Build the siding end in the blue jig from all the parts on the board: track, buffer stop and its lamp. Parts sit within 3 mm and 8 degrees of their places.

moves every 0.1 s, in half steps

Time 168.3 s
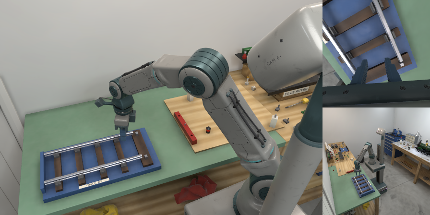C540 R464692432493600502503498600035e527590382

R569500580500528502500e516494524
R569500580500528502500e518496527
R568500583500526502500e517498532
R567500581500526502500e515500532
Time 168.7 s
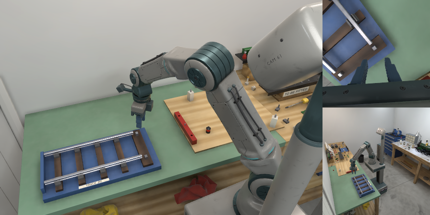C540 R481692452492600504526499597035e531589388

R569500580501526504500e515502532
R569500580501526504500
R568500583502526502500
R568500583502526502500
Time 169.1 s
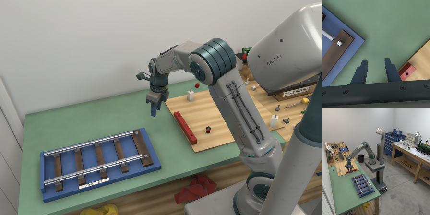C540 R497692470491599506545498589035e534590396

R569500580500526502500
R570498582501526504500
R568500583503526504500
R568500583502526502500
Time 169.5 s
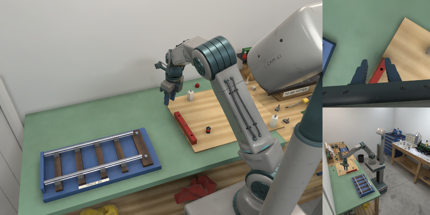C540 R512692488490599509562499579035e538593405

R569500580502526502500
R569502580502526502500e507526545
R570502582502528502500
R568506583502528502500
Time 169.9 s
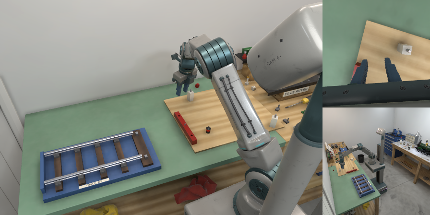C540 R527692506491599512577499564035e540598416

R567508581504524501500
R554510562504518501500
R537512543502512502500
R518508522
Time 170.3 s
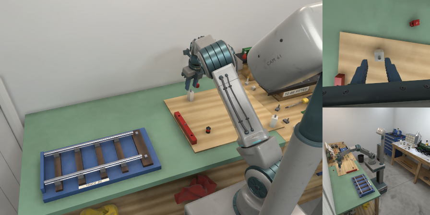C540 R538695518492599514584499554035e543605426

R507504507
hold
hold
R501512504500502500500
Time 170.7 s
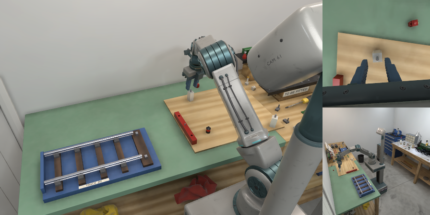C540 R538695518492599515584499554035e544605427

R501526506
R501538506
R500540502
R500534500
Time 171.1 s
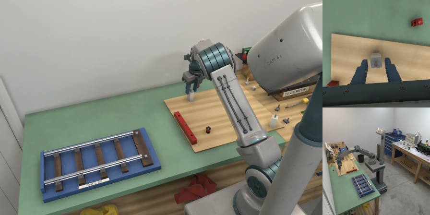C540 R538703519492599515584499554035e543609429

R500526498
R500518500
R500510500
R500504500
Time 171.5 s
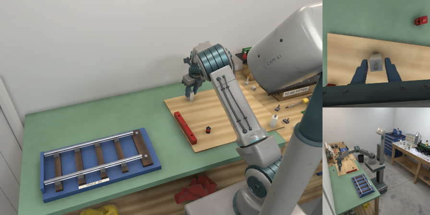C540 R538706519492599515584499554035e543610431

hold
R500500500502500500464
hold
R500498500500500500500
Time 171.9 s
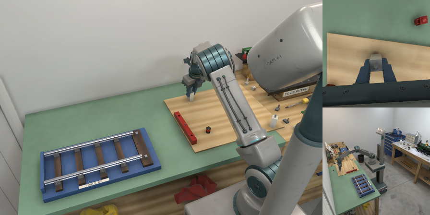C540 R538707519492598515584498554023e543610430

hold
hold
hold
R497476496e492492489
R490452489500502500500
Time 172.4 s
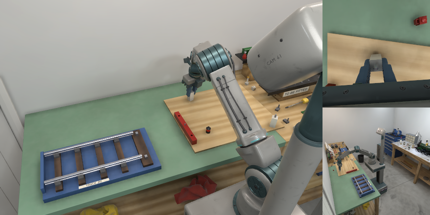C540 R538705519492598515584499554023e542609430

R473436470500504500500
R458436452500506500500
R441448436500506500500
R434468429498506500500
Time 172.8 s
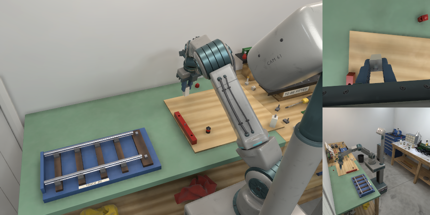C540 R531693512492598516586499551023e539600418

R430484426498506500500
R429494424500506500500
R429498422500508500500e470482438
R429500424500508500500e470486440
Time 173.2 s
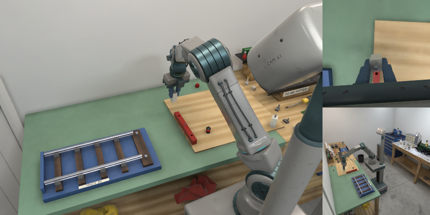C540 R514689493493598517589499546023e534595405

R429500424498506500500e475488443
R429500424498506500500
R429500424500506500500
R427500424500506500500
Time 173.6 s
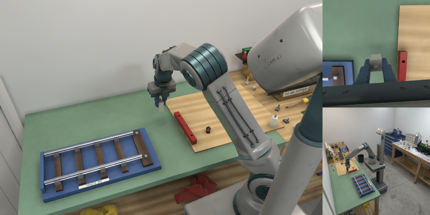C540 R498689477493598517591499541023e529592392

R429500424500506500500
R429502424500506500500
R429504424498506500500e476504449
R434508427498506500500
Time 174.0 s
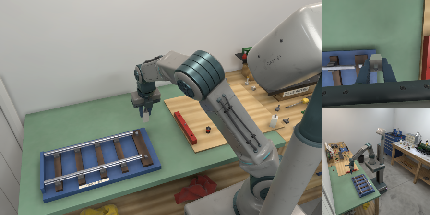C540 R482690460494598517593500537023e524592381

R446512442500506500500
R464514461
R483510480
R495504495
